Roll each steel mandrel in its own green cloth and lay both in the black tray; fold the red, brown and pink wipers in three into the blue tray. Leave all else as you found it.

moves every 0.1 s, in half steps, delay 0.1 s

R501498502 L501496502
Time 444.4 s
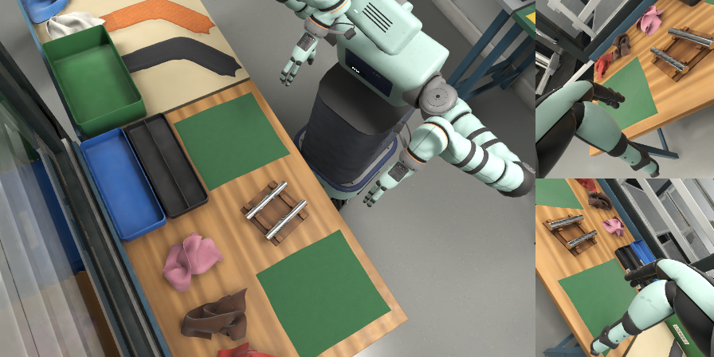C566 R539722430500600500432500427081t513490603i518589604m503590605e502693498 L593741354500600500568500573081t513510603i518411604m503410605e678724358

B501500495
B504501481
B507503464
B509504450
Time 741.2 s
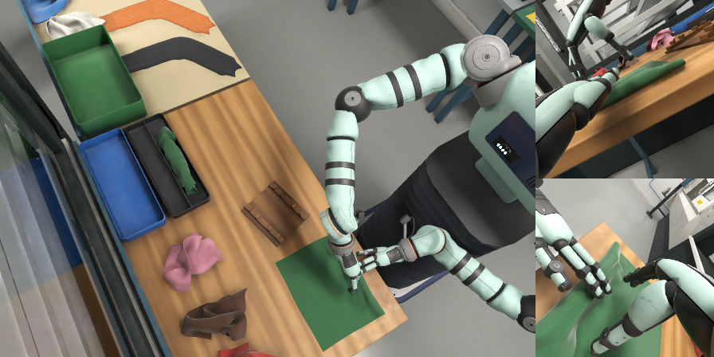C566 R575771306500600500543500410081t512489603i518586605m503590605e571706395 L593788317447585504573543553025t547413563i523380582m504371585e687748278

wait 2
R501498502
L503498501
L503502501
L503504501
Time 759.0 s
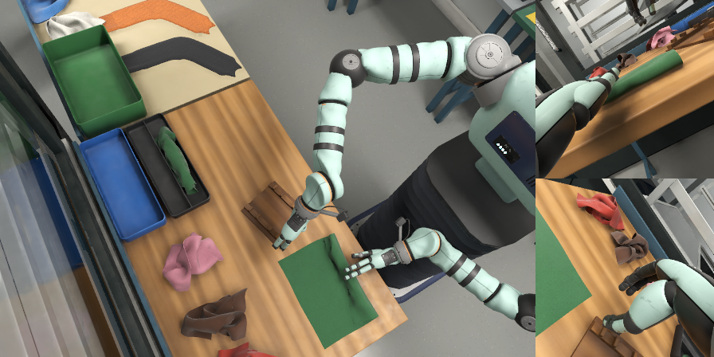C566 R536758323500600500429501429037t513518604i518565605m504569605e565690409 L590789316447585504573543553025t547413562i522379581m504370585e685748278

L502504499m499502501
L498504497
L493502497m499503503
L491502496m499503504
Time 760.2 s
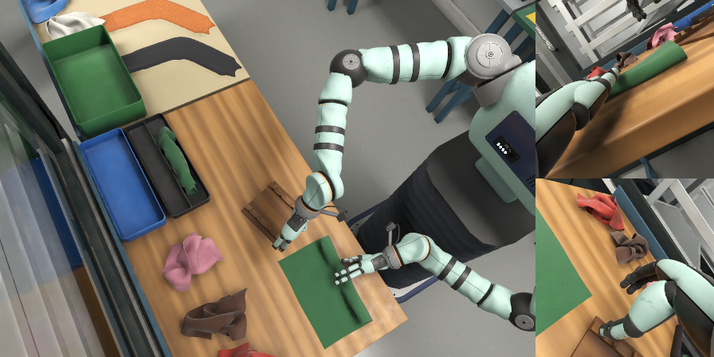C566 R536758323500600500429501429055t512506605i518573606m504573605e565691409 L583791312447585503573544553026t547413562i522379581m504369583e680746279

L483504491m498505506
L483504491m498506507
R500498500 L483504491
L483504491
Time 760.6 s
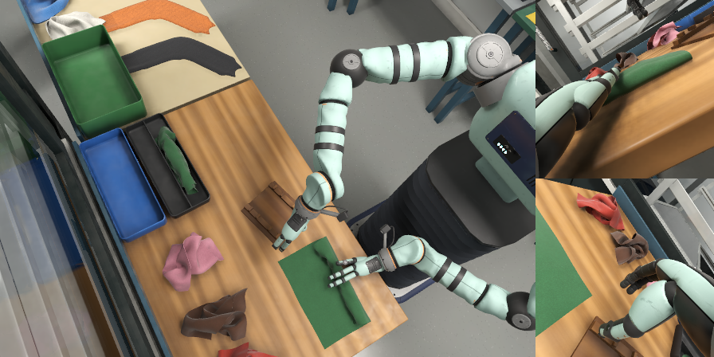C566 R536758323500600500429500429055t512506605i518573606m504573605e565691409 L579791311447584503572544553025t547413562i522379581m504371585e678746279

L483504491
L483504491
L483504491
L482504490
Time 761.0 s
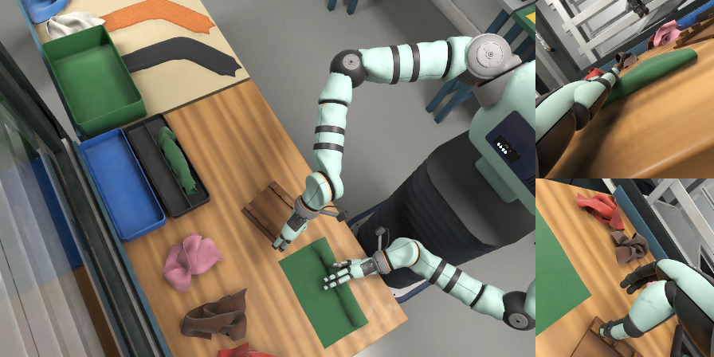C566 R536758323500600500429501429055t512506605i518573606m504573605e565691409 L575791309447585503573544553024t547413562i522379581m503372587e675745279

L483504491
L484504493m499502503
L486504492m500502502
L490504494m500501501
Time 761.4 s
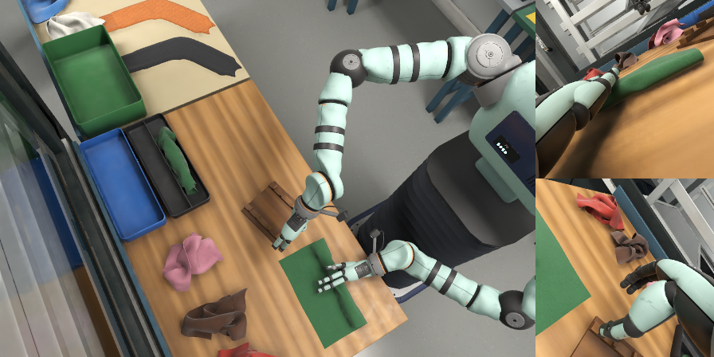C566 R536758323500600500429500429055t512506605i518573606m504573605e565691409 L571791307447585503573543553024t547413562i522379581m503372588e672743279

L495504499m500501501
hold
hold
Lm500499498
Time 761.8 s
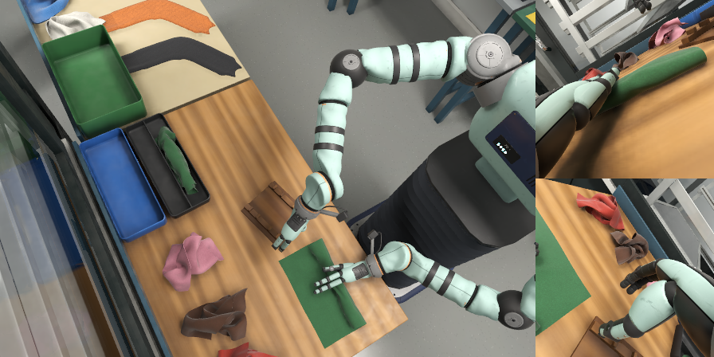C566 R536758323500600500429501429055t512506605i518573606m504573605e565691409 L569791306447585503573543553024t547413562i522379581m503373589e670743279

Lm500499497
Lm500498497
Lm500498496
Lm500498496
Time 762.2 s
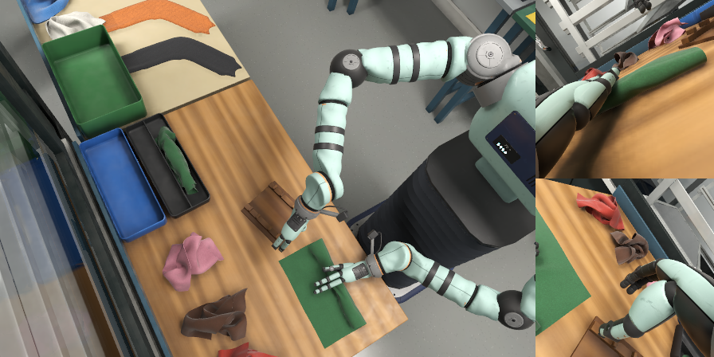C566 R536758323500600500429500429055t512506605i518573606m504573605e565691409 L569791306447585504573543553024t547413562i522379581m503372588e670743279

Lm500498495
hold
Lt500500501m500499495
L502502499m500500497
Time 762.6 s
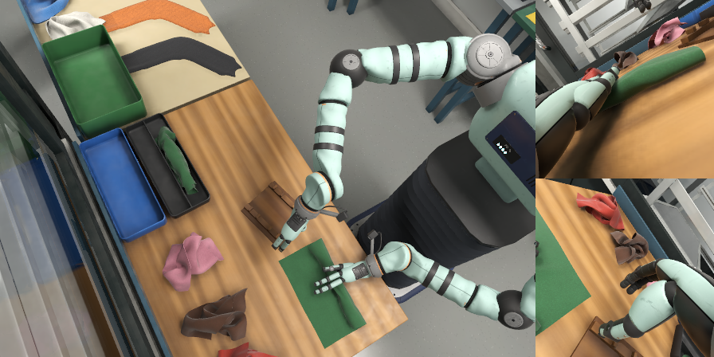C566 R536758323500600500429501429055t512506605i518573606m504573605e565691409 L569791307447585504573543553025t547412561i522379581m504371584e670743279

Lm500501502
Lt498500502m500500503
L502494499m500501504
L502490499t497500503m500502503
